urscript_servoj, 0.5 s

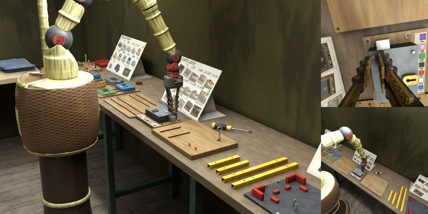R joints 1 30 39 84 -1 26 -100, 593 -14 73, 0 -1 -100, -99 -16 0, 15. Torso joints 410. Base. Camera -19 -1983 801, 25 91 -33, 96 -27 -1
servoj([0.0246, 0.5313, 0.6790, 1.4725, -0.0095, 0.4544, -1.7452])
rq_move(225)
set_torso([0.410])
set_base([0.000, 0.000, 0.0000])

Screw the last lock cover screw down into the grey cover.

servoj([0.0318, 0.5264, 0.6839, 1.4813, -0.0050, 0.4446, -2.6600])
rq_move(255)
